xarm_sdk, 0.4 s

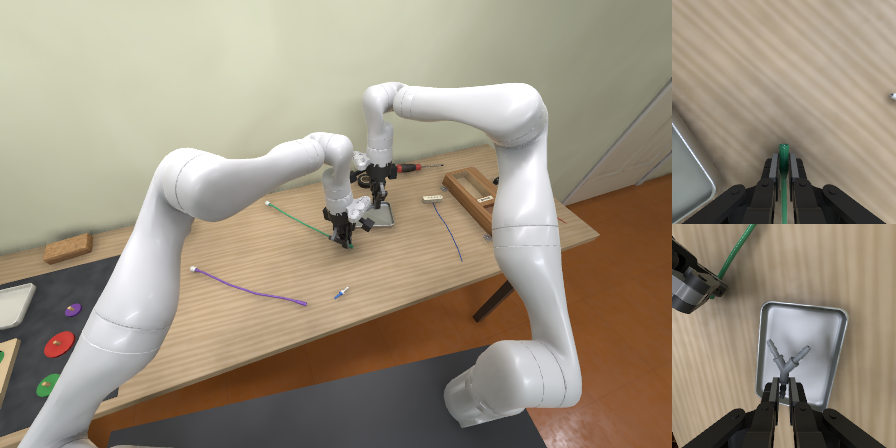R 612 -270 76, -20 -1 -98, 98 -4 -20, 10. L 508 -148 32, -12 -13 -98, -73 68 0, 10. Camera 20 -16 702, 64 -13 -76, -20 -98 0
right.set_servo_cartesian([611.5, -269.6, 75.5, -168.6, 0.8, 88.0])
right.set_gripper_position(98)
left.set_servo_cartesian([508.0, -147.6, 32.4, 179.8, -10.1, -133.1])
left.set_gripper_position(96)

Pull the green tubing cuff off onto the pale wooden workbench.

right.set_servo_cartesian([617.0, -270.9, 75.2, -170.5, 1.9, 88.1])
right.set_gripper_position(0)
left.set_servo_cartesian([508.0, -148.1, 28.4, 180.2, -10.1, -133.1])
left.set_gripper_position(237)
